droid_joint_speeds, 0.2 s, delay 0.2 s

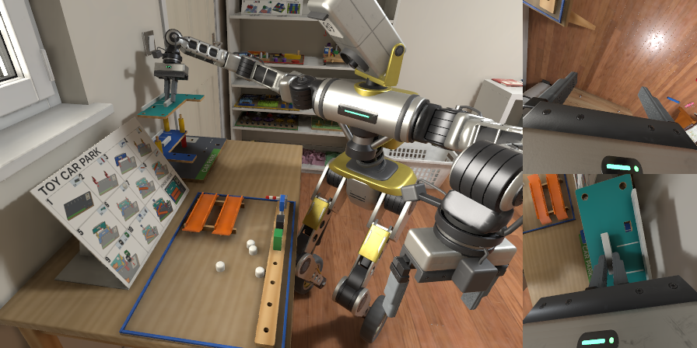R joints 69 101 -47 66 -70 100 -62, 306 -632 266, 38 26 -89, 57 -82 0, 11. L joints 109 46 -97 66 99 -101 69, 531 347 240, 0 0 -100, -75 66 0, 110. Torso joints 288. Base. Camera 901 355 613, -64 -57 -51, -67 74 2

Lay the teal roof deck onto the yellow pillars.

[-0.20, 0.02, -0.41, -0.16, 0.33, -0.41, -0.31, 1.00, 0.00, 0.00, 0.00, 0.00, 0.00, 0.00, 0.00, 0.00, 0.000, 0.000, 0.000, 0.00]
